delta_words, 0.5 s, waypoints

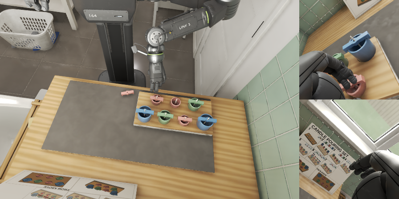R -173 206 348, -5 99 -10, -19 -11 -98, 81, tips 13 -10 103, 18 89 104, 3 90 105, -11 90 102, -24 88 86. L 49 612 405, -1 100 0, -17 0 98, 22, tips 12 -22 104, 20 -56 105, 5 -57 105, -9 -34 55, -18 -32 50. Base. Camera 713, 5 87 48, 100 -6 0

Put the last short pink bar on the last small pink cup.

R left 1 tipaway 0 L left 93 down 51 away 14 ccw 5 tipright 1 open 1t500501500i500501500m500500500r500499499l500500499 B500500500
